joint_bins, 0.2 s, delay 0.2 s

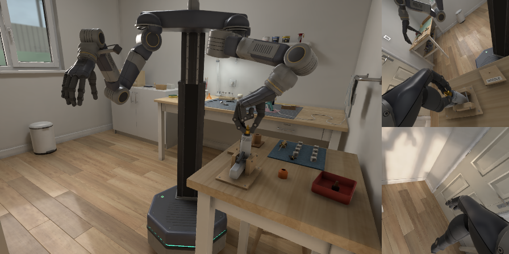R joints 57 36 -37 110 33 -99 -2, 473 -339 212, 0 0 -100, 100 0 0, 96, tips 15 -12 123, 21 106 124, 4 106 125, -13 107 122, -28 104 102. L joints -15 83 98 52 -67 -110 -142, 541 201 150, 0 -1 -100, 29 96 -1, 9, tips 15 -34 124, 24 -57 125, 6 -58 125, -10 -43 56, -22 -42 51. Torso joints 624. Base. Camera 1178 46 335, -96 -3 -28, -4 100 3

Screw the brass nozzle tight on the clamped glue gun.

129 123 126 127 125 132 125 255 128 128 128 128 128 128 128 128 128 128 128 128 128 128 128 115 130 140 168 147 154 164 39 128 132 129 128 125 129 128 125 129 128 128 128 128 128 128 134 128 128 128
